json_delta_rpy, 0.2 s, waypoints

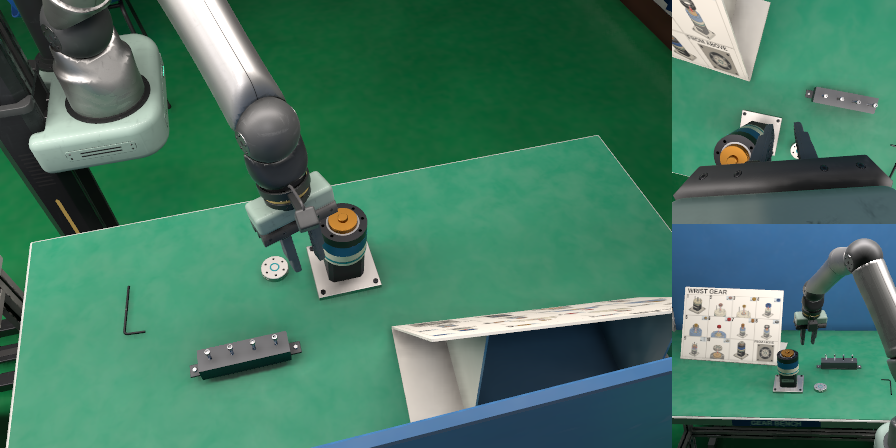R 344 -504 154, 12 -18 -98, -96 -28 -6, 28. Camera 291 -962 827, 13 60 -79, 97 -23 -2

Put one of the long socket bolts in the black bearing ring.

{"arm": {"position": {"x": -27.6, "y": -29.0, "z": -13.8}, "rotation": {"roll": 4.9, "pitch": 2.5, "yaw": -7.4}, "grip": 0.14}}
